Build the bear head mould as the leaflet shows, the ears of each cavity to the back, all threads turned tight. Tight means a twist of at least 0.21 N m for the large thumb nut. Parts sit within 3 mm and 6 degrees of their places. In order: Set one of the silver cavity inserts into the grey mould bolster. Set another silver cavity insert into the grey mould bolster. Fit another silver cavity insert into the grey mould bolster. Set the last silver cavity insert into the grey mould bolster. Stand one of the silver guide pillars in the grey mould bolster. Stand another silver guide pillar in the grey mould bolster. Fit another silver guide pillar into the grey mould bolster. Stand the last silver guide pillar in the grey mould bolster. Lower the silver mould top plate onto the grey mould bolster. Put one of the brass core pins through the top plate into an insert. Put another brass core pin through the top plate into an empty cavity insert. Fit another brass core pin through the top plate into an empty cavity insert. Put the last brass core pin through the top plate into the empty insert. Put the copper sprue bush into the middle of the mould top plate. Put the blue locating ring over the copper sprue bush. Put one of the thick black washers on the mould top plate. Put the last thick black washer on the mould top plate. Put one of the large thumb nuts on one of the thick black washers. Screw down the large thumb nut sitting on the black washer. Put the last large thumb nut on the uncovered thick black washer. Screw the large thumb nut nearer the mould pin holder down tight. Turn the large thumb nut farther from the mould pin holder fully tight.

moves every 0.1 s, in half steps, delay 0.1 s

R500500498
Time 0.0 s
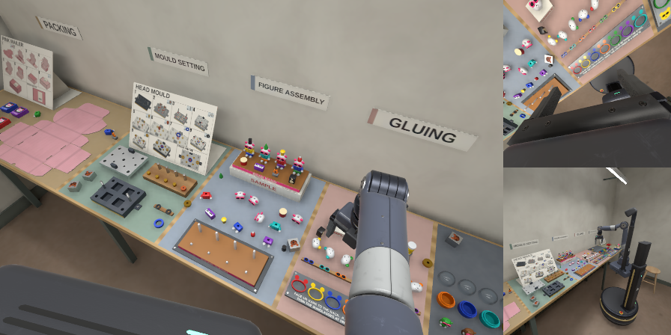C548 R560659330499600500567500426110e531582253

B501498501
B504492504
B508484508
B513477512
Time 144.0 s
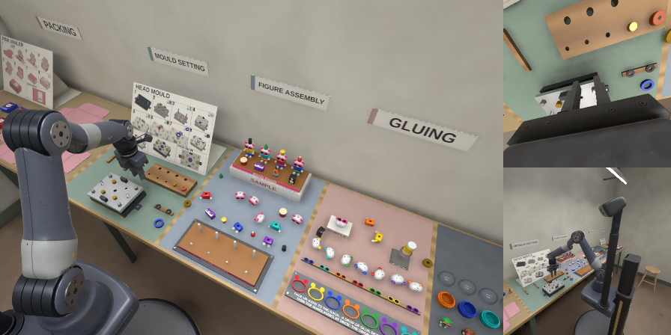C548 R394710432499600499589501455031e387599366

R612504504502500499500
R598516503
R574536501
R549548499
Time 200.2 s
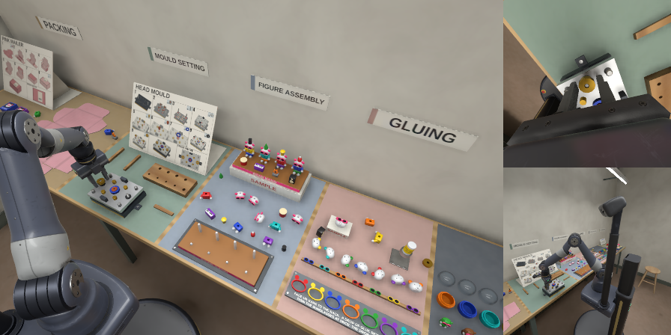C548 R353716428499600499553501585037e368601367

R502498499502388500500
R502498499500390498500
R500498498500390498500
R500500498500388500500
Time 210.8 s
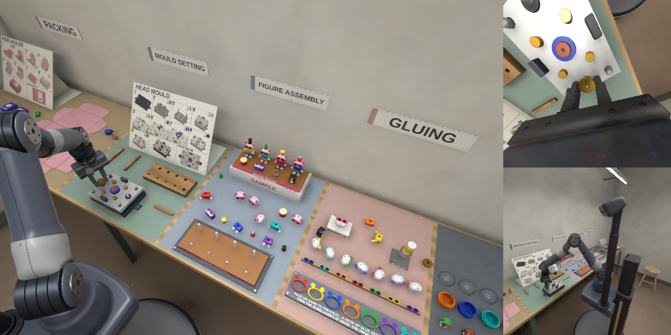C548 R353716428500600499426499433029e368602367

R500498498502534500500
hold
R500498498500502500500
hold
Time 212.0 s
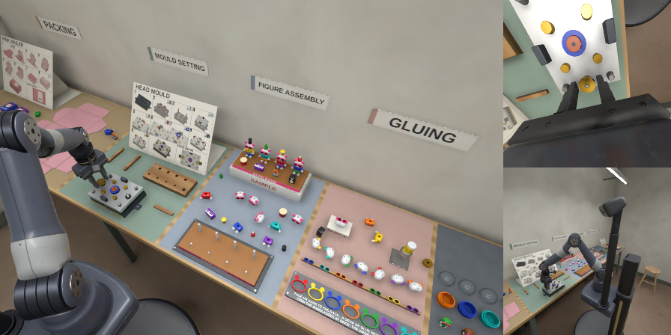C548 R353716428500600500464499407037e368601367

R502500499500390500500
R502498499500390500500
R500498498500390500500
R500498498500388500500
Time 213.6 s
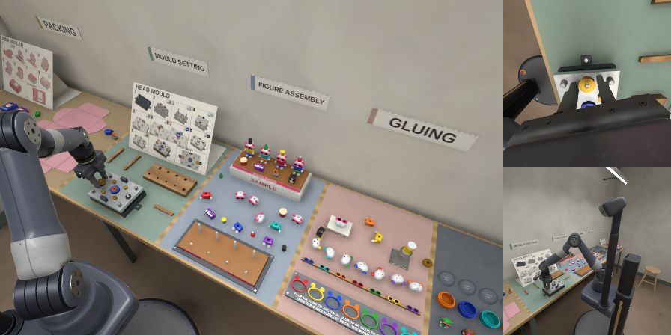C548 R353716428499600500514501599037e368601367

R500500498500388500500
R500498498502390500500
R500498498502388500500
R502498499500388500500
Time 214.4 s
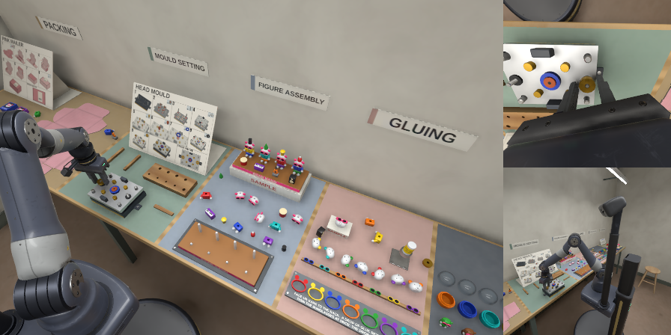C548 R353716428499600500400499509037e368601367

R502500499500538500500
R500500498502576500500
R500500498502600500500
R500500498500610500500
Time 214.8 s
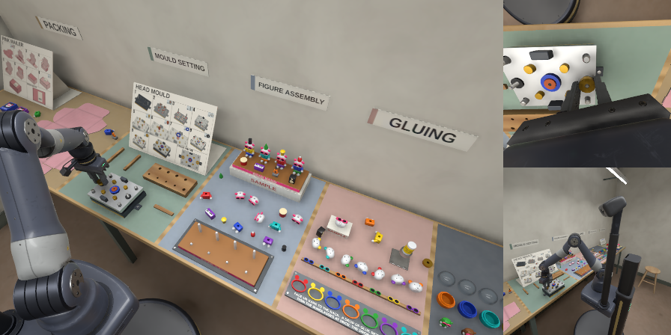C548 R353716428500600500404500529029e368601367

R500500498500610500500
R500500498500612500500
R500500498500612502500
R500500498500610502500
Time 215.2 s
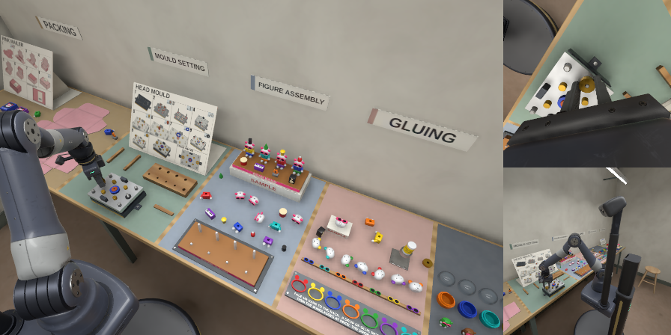C548 R353716428500600500458500591029e368601367

R500500498500612500500
R500500498500612500500
R500500498500612500500
R500500498500612500500
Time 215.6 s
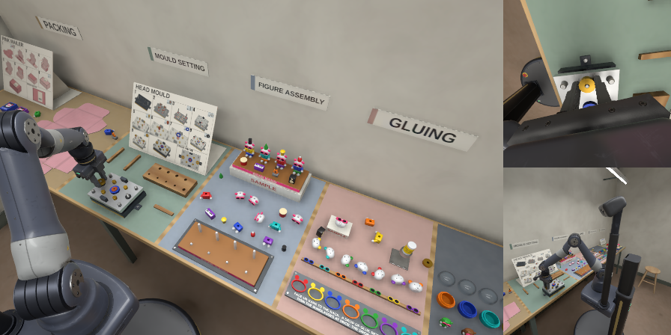C548 R353716429500600500539500592029e368602367

R500500498502610500500
R500500498502610500500
R500500498500612500500
R500500498500612500500
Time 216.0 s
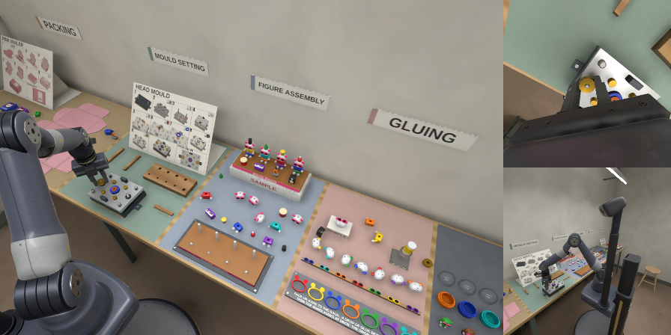C548 R353716429500600500595500532029e368601367

R500500498500612500500
R500500498502612500500
R500500498502612500500
R500500498500612502500
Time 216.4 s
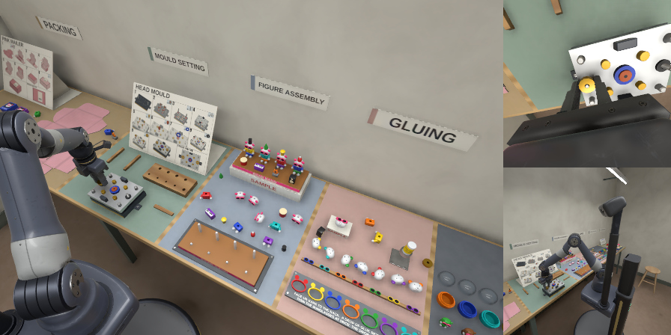C548 R353716429500600500587500450029e368602367

R500500498501610502500
R500500498502612500500
R500500498502612500500
R500500498502610500500
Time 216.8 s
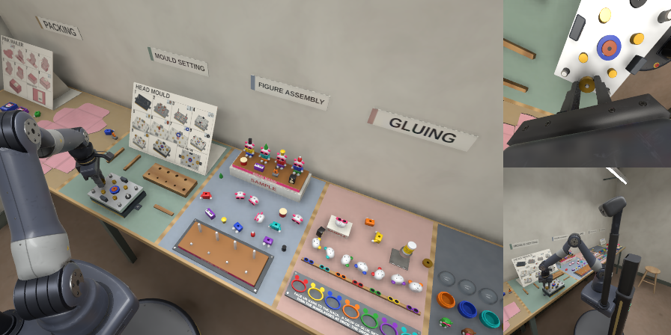C548 R353716428500600500521500402029e368602368

R500500498502610500500
R500500498502612500500
R500500498502608500500
R500500498502586500500
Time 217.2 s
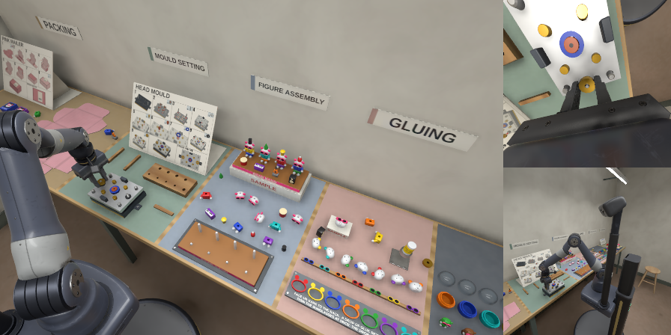C548 R353716428500600500440500420029e368602368

R500500498500562500500
R500500498500534500500
hold
hold
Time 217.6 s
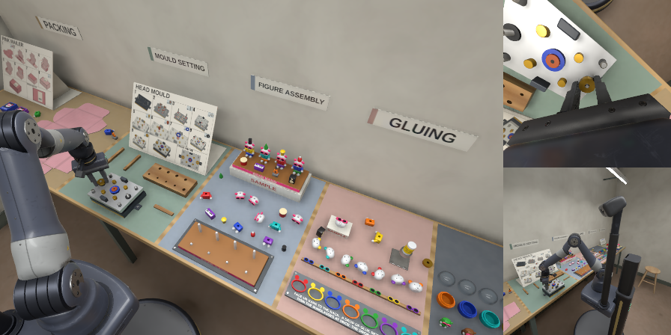C548 R353716428500600500410500457029e368602368

R500500498500500500510
hold
hold
hold
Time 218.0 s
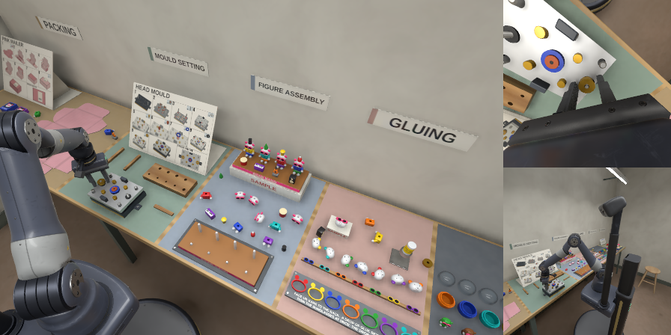C548 R353717428500600499409500458039e368602368

R502496499
R502484499
R504470499
R517446496502498500500
R535432490500496500500
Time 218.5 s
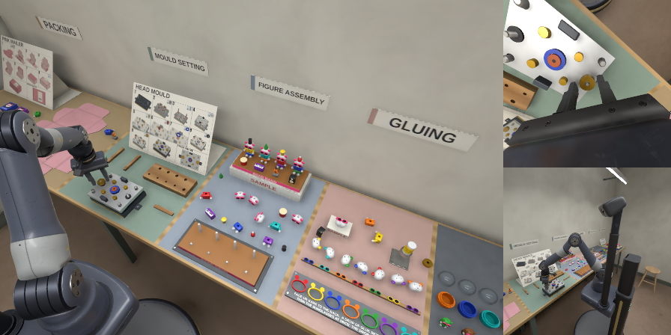C548 R353714428500600500409500458039e369600366

R564448482500492500500
R585472479500490500500
R590490476500490500500
R579496480500492500509
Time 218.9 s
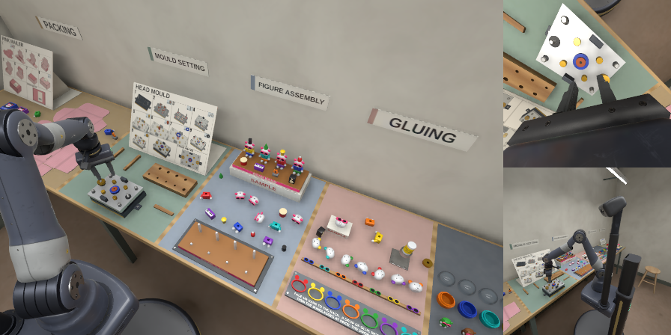C548 R366703425499600500412500453039e376594358

R553498486500494500500
R527498492
R512500495
hold
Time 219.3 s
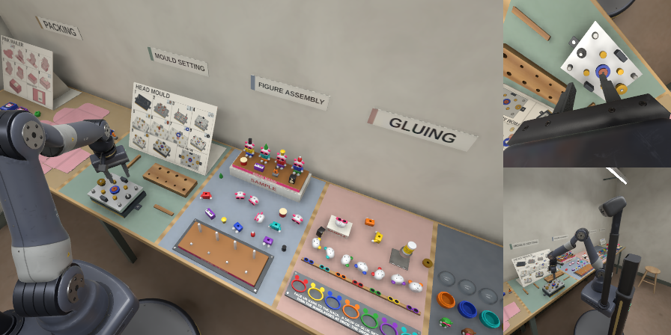C548 R378703422499600500414499449048e381592356

hold
hold
B500498500
B502493500
B504485499
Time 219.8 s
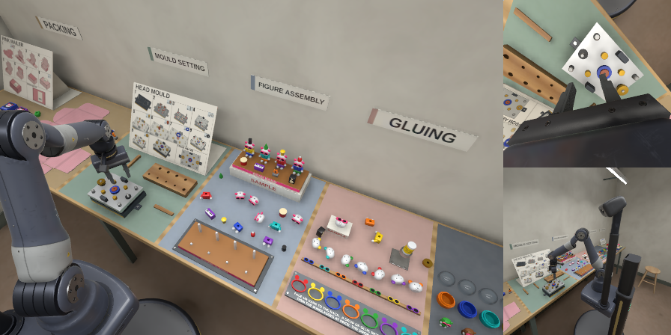C548 R378703422499600500414500449048e381592356

B506476499
B507468499
B508461499
B510455499
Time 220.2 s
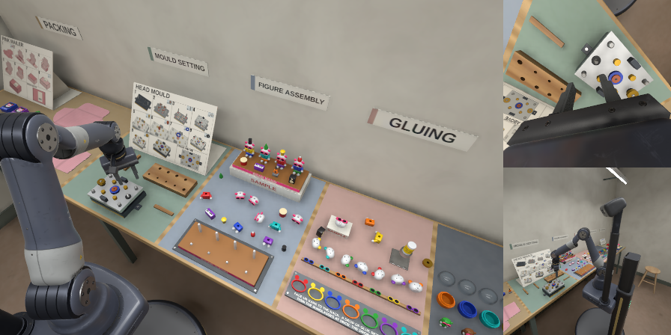C548 R389703420499600500414500449048e391592354

B512448498
B513443498
R502498499500498500500 B513440498
B514437498
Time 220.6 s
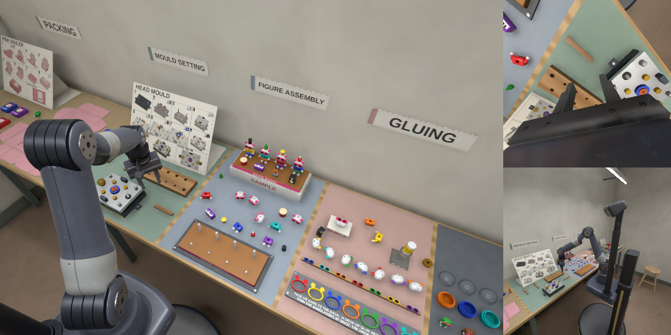C548 R412703415499600500414500450048e414592349

R500500498500500500500 B515435498
B515433498
B515433497
R500498498 B515433497
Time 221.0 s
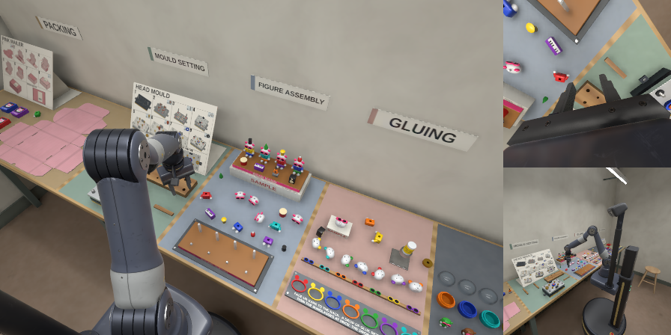C548 R441703408500600500414500450048e443592342

B514435498
B514438498
B513442498
B512446498
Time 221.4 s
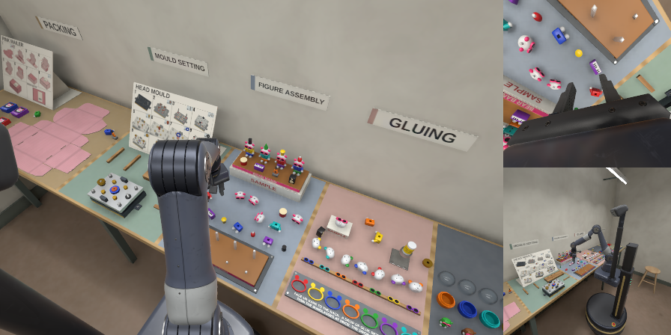C548 R471703401499600500413500450048e472592335

B511452499
B510457499
B508464499
B506472499
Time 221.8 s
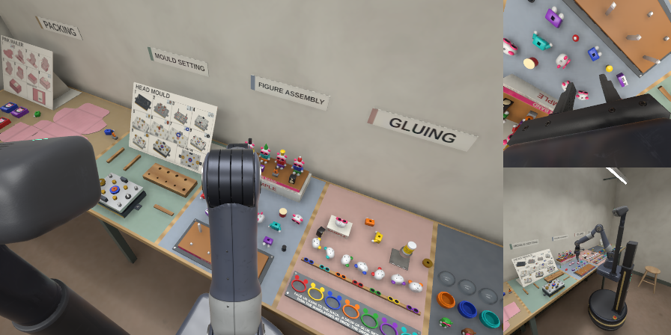C548 R493703396499600500413499451048e494592330

B504480499
B503488499
hold
hold
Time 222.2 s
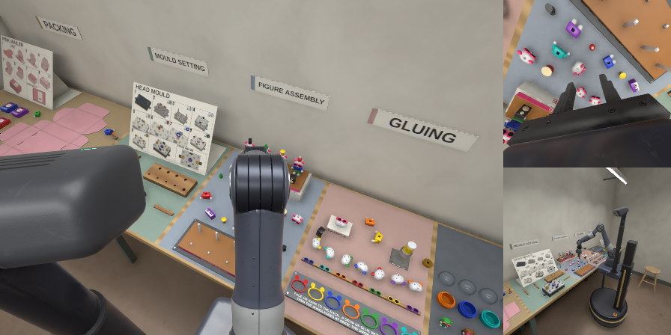C548 R503703393499600500413499451048e504592327

hold
hold
hold
R507486497
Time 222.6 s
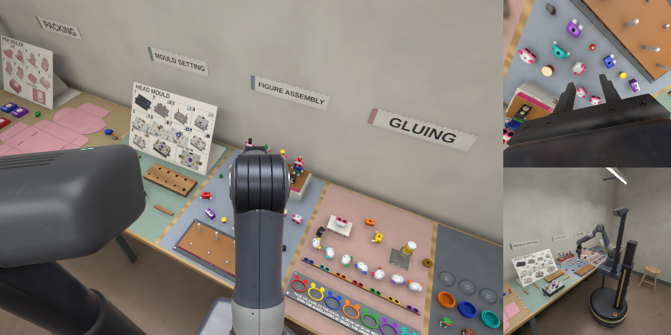C548 R503703394500600500413500451048e504592327

R516472493500498500500
R538464488500496500500
R560466481500494500500
R586478475500490500500
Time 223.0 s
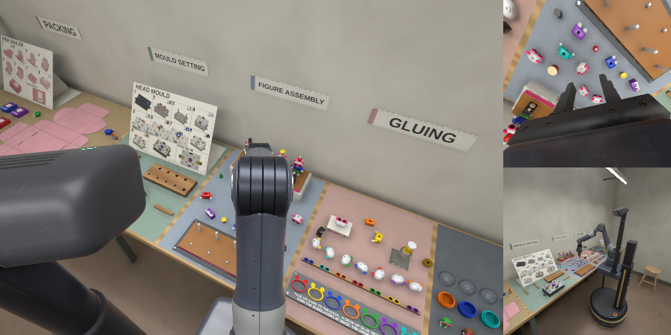C548 R507698393500600500414500449048e505590324

R608490470500488500500
R619498466500486500500
R621500465500486500500
R623500465500486498500
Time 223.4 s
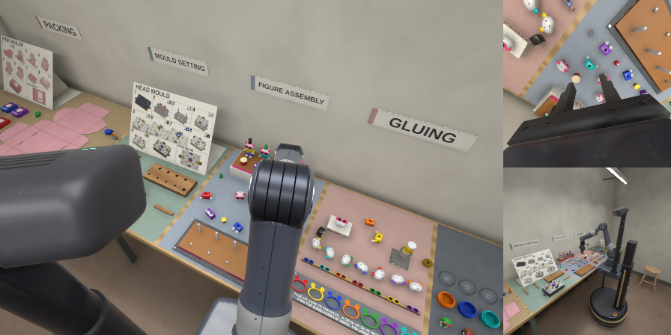C548 R529695387499600500418499442048e513588319

R621500465499486498500
R623500465498486500500
R623498465500486500500
R621500465500486498500
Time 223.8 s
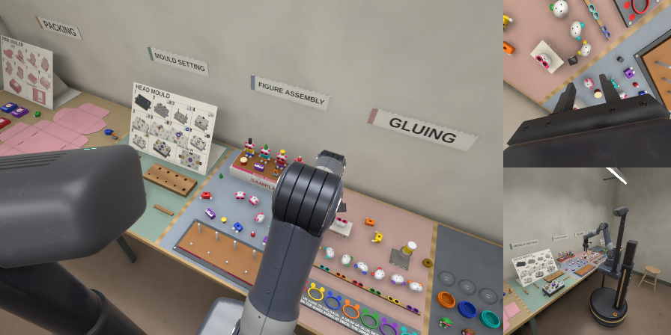C548 R556695379499600500425499434048e524589318

R621500467500486498500
R621500467499486498500
R621500465499486498500
R621500467500486500500
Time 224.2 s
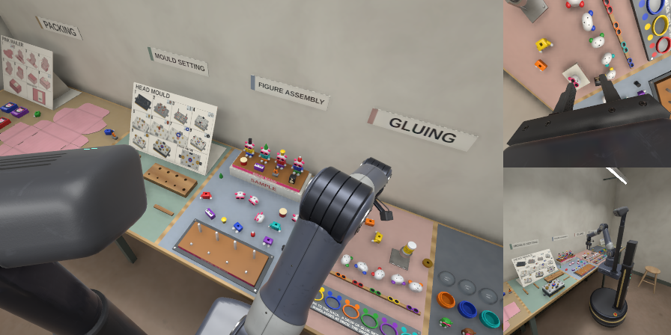C548 R583695372499600500433499426048e536593318

R621500467500486500500
R621498467500486498500
R619498466500486498500
R621500467500486500500
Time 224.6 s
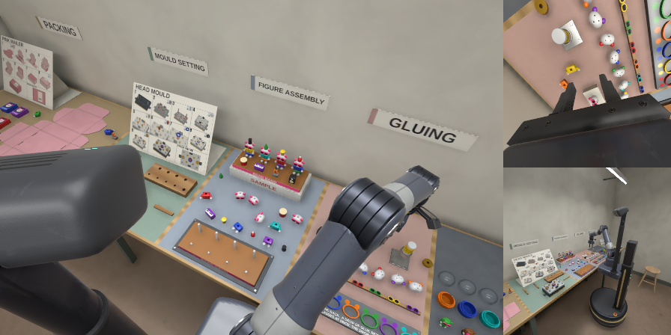C548 R610695365499600500441500419048e550601318

R621504467498486500500
R613516467499488498500
R601534471500490498500
R577562477500492498500
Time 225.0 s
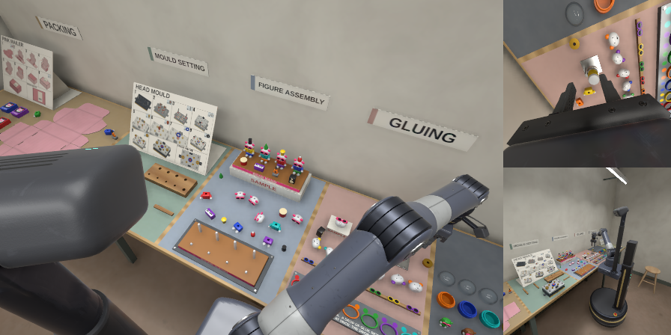C548 R636697358499600500450499413048e566614317

R553584484500494498500
R527588492500496498500
R509582496
R500556500
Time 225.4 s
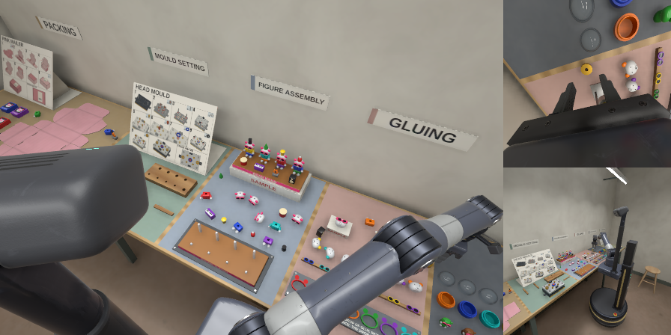C548 R649713354499600500454499411048e577630318

R498528500
R498510500
hold
hold
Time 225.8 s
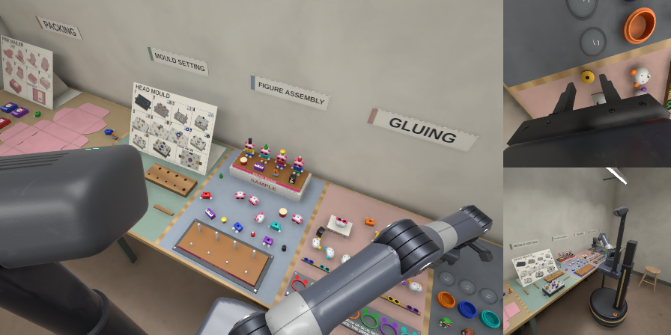C548 R649722354499600500454500411048e579633319

hold
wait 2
R496496501
hold
R496498499
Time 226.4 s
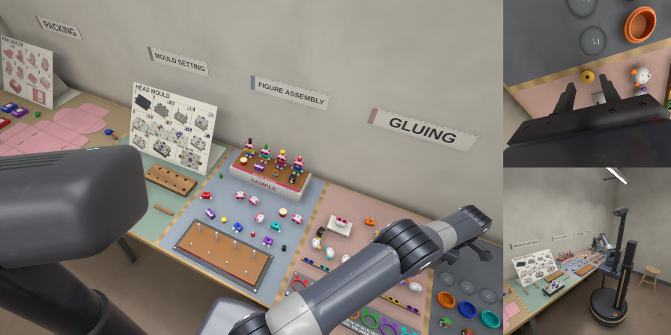C548 R649722354500600500454500411048e579633319

hold
hold
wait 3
R499512498500490500500
R501526496500480500500
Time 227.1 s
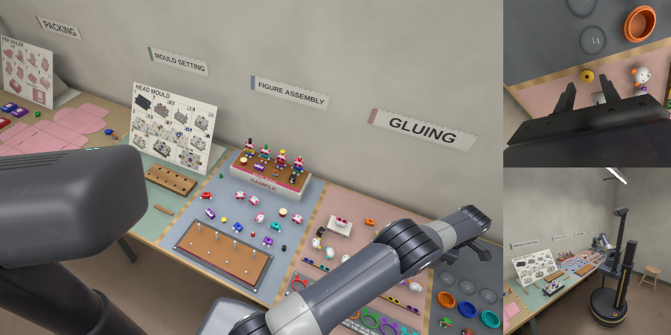C548 R649722354500600500455500411048e579633319

R501534496500480500500
R500530498500486500500
R499520498
R498510500
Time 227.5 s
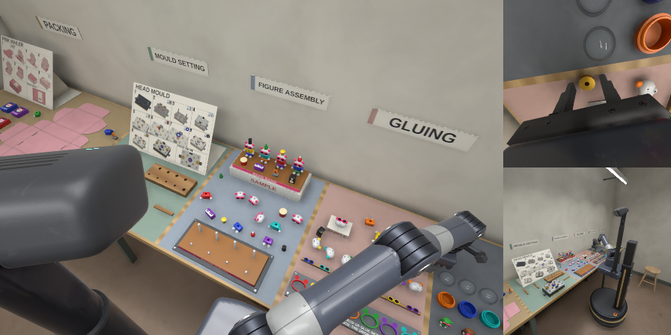C548 R649729354499600500467499406048e580637320

R498504500
R498500500
R499498498500500500460
R499498498500500500460
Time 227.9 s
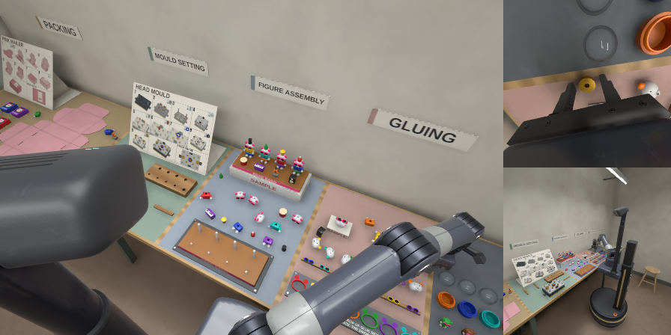C548 R649730354499600500467499406047e580637320

R498498500500500500460
R498498500500500500467
hold
hold
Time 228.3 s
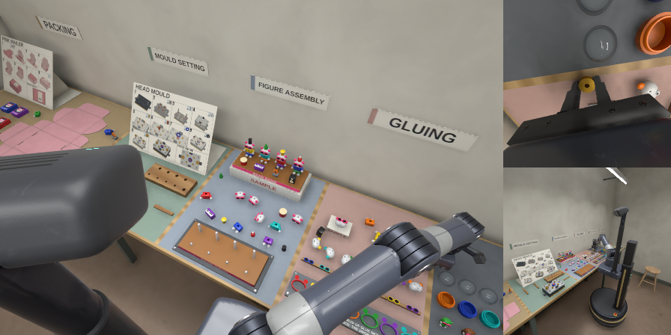C548 R649730354499600500467499406028e580637320

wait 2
R498488500
R498474500
R500446500
R499420498
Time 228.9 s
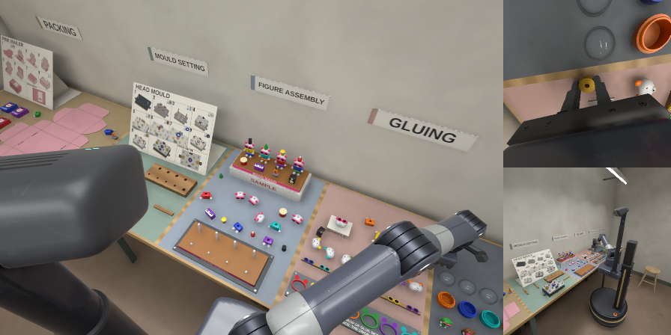C548 R649727354499600500467499406028e580636320

R496402499500496500500
R487398501500490500500
R466406506500474500500
R442420509500454500500
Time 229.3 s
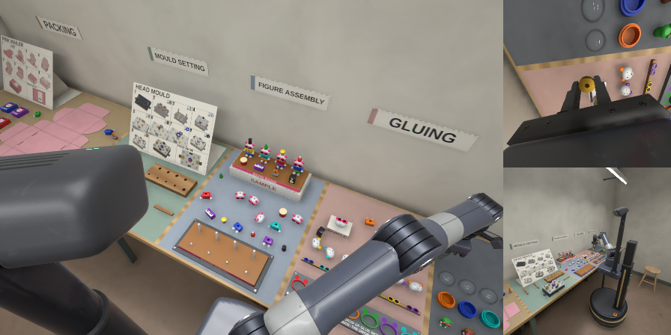C548 R647706354499600500473500404028e576627318

R417450513500432500500
R395476518500414502500
R384492520500406502500
R378496520500400502500
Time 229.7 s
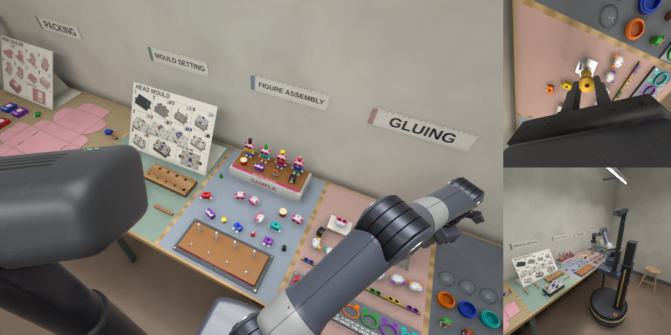C548 R628697358500600500528500404027e563610317

R376496522500398502500
R376496522500396502500
R378498520501398502500
R378498520501398502500
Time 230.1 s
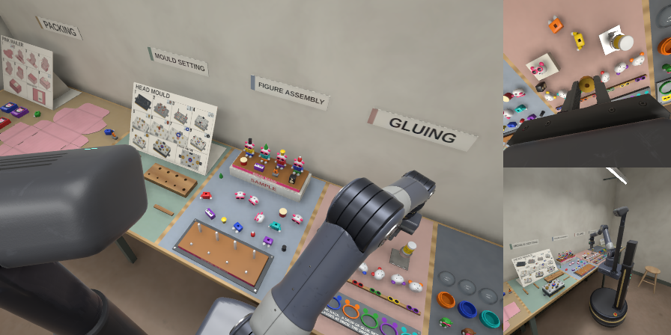C548 R601697363500600499587500452027e547598316

R378498520500398502500
R378498520500400500500
R380498521500400500500
R380498523500398502500
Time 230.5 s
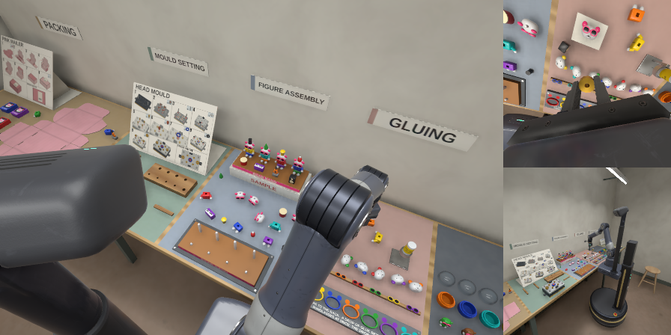C548 R574697368500600500597500526027e532590314

R380498523500398502500
R382498521500398502500
R380498521500398502500
R380498523501398502500
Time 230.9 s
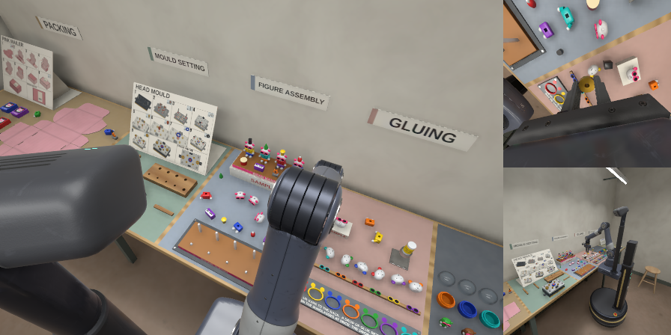C548 R547697373500600499550501587027e520587313

R379498525501398502500
R380500523500400502500
R380500523500400502500
R380498523501398502500
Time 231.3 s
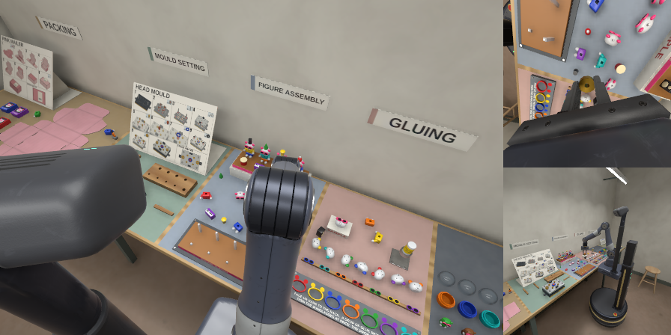C548 R520697378500600499474501597027e511585313

R379498525501398502500
R379498525500398500500
R383500524500402500500
R388500523501408502500
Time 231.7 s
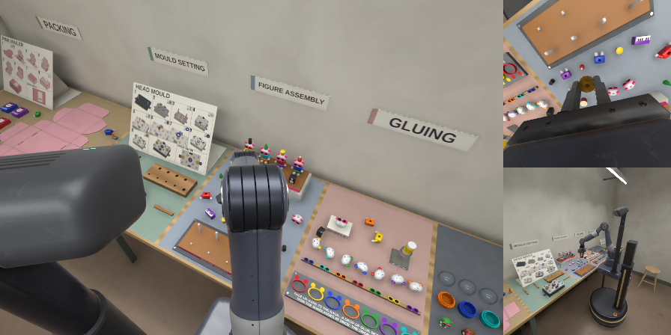C548 R493697383501600500414501551027e502586316

R407506519500422502500
R431514514500440502500
R459522509500464502500
R480522506502482500500
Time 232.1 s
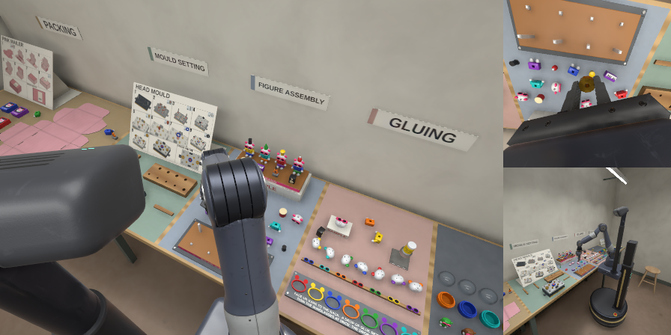C548 R475699386500600500400500500027e494589321

R493512503
hold
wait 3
R503500497
R505500497
